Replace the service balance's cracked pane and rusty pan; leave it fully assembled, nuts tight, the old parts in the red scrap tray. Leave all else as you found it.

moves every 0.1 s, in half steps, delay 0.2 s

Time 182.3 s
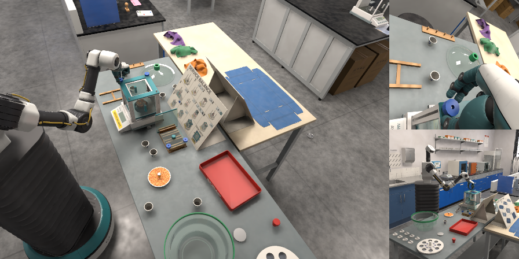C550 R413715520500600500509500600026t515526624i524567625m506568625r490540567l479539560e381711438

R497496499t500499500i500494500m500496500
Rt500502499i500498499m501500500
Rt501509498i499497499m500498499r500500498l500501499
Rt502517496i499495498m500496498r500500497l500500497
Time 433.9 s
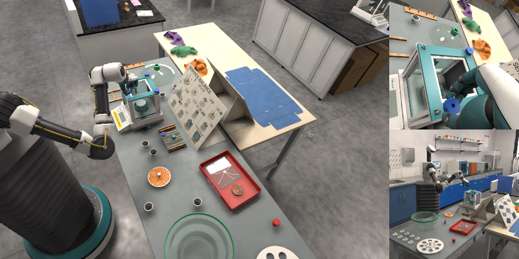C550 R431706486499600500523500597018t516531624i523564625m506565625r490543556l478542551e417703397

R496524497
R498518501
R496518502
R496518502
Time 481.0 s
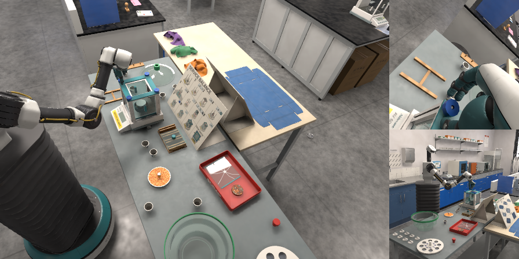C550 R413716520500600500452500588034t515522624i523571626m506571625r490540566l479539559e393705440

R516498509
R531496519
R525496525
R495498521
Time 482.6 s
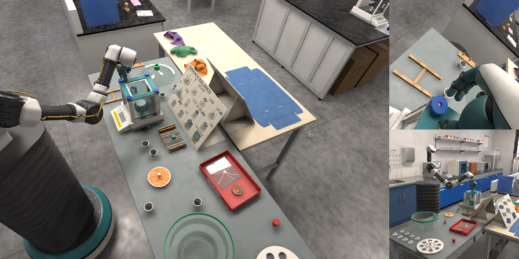C550 R416716524500600500451500587035t513521624i523571626m506572625r490540566l479539559e393702443

R543496483t512504500
R577500524t503501500
R555500538t499500500
R509500525
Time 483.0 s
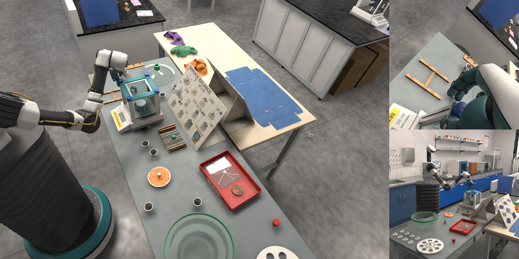C550 R413716517500600501451500587035t517523624i523571626m507574626r490540566l479539559e395704438

R473496506
R462496489
R473496488
R487498493t500501500
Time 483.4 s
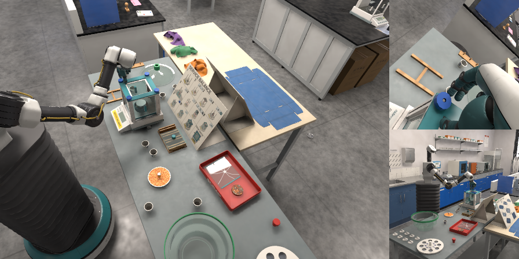C550 R417716521500600500451500587035t515522624i523571626m506572625r490540566l479539559e394703441

hold
hold
hold
R496496497
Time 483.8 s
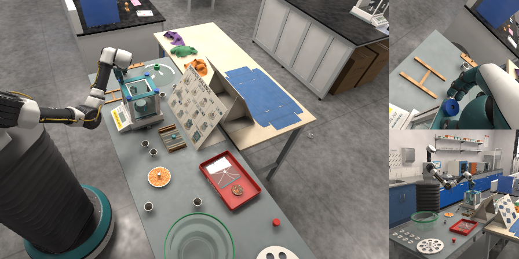C550 R414716520500600500452500587034t515522624i523571626m506571625r490540566l479539559e393705440

R496496497500494500500t499500500
R496496497498456501500
R499496498500420500500
R499496498501430502500
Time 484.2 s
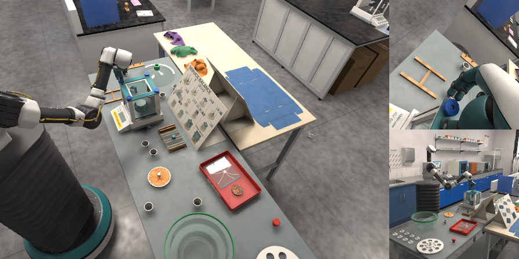C550 R413716520500600500451500587034t515523624i523571626m506571625r490540566l479539559e393705440

R497496499
R496496497500494500500
R496496497t500505500i500494500m500495500
hold
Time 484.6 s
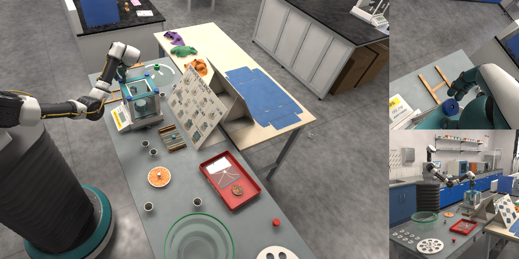C550 R414716520499600500421500561034t515522624i523571626m506571625r490540566l479539559e396697446

Rt500505500i500494500m500495500
Rt500504500i500494500m500495500
Rt500504500i500494500m500495500
Rt500499500i500498500m500495500
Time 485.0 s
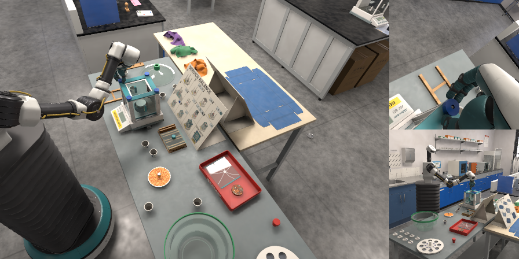C550 R414716520500600500421500561024t515527624i523565626m506567625r490540566l479539559e396697446

Rt500506499i500496499m500498499
Rt501516495i499492497m499495497r500501498l500500498
Rt502526491i498488495m499491495r500500497
Rt502526490i498487495m499489495l501500497
R497496499500506500500t502525491i498486495m500488495r500500497
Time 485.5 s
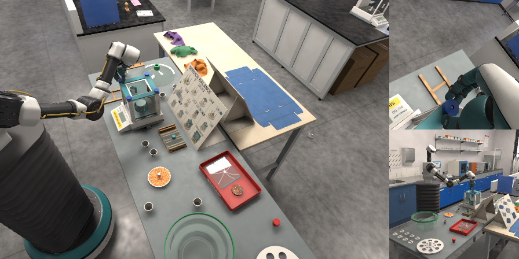C550 R414716520500600500421500561019t515528625i524562626m506563625r490540565l478539559e396697446

R497496499500536500500r500500497l501501498
R497496499499570498500r500500497l500501498
R497496499501592497500r500500497l500500498
R497496499502598499500l500500498
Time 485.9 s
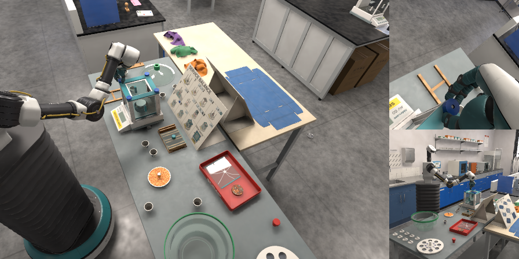C550 R414716520499600499426500568017t515530624i524561625m506563625r490540562l479540556e396699444

R497496499502598499500r500501497l500501498
R497496499500600500500
R497496499499598498500
R497496499499598498500r499501499l500501498
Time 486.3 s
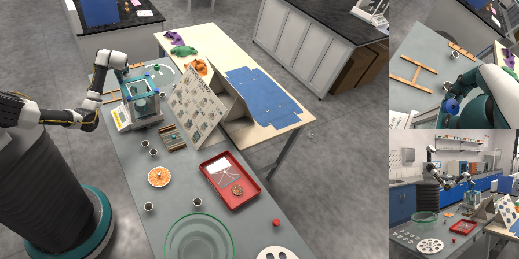C550 R413716520500600500489500599017t515530624i524561625m507563625r491541558l479541553e384711438

R499496498499598498500
R499496498499594498500
R498494496499562498500t504525491r500501499
hold
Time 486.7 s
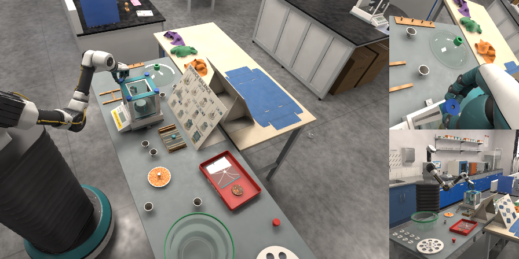C550 R413716520499600500546500589017t514530624i524561625m507563625r490542557l478542551e371713442

hold
R498496496
hold
Rt503513496i498494498m499493497
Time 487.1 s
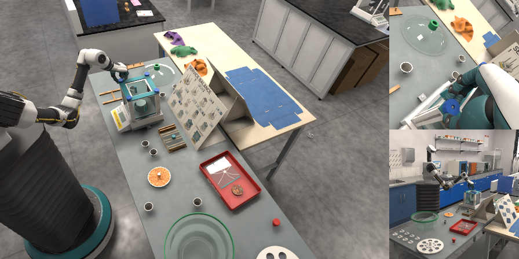C550 R413716520500600500568500573017t514530624i525561625m507564625r490542556l478542550e365712444

Rt500499500i500499500m500499500
Rt500498500i500502500m500502500
Rt500496500i500504500m500504500
Rt501493500i500510500m500508500r500499502l500499501
Rt501494500i499510500r500497503l501498505
R497496499t501497500i499506500m500503500r500498506l500498504
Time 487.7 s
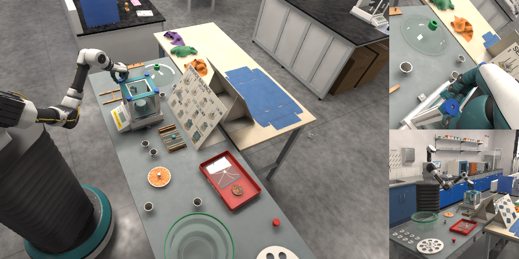C550 R413716520500600500568500573023t514527624i525564626m507566625r490542556l478542550e365712445

Ri499501500r500499504l501498506
R497496499500486500500r500500503
R497498499500460500500r500500502l501500504
R499498498500438500500r500500502l500500502
